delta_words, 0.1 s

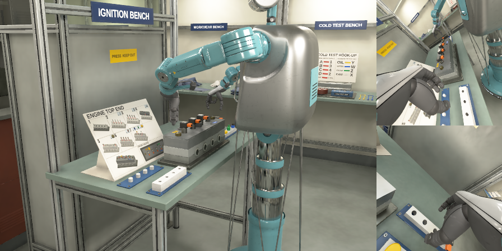R 154 406 2002, 1 100 0, -88 1 48, 43, tips 15 7 125, 15 87 126, 6 43 74. L -55 307 1274, 0 100 0, 3 0 -100, 32, tips 16 -23 124, 24 -70 125, 6 -70 125. Base. Camera 572, 0 25 97, 100 0 0

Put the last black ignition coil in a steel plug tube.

R right 14 down 10 away 53 tipaway 0 open 1t500500500i500501500m500500499 L right 0 open 1t500500500i500500500m500499500 B500500500
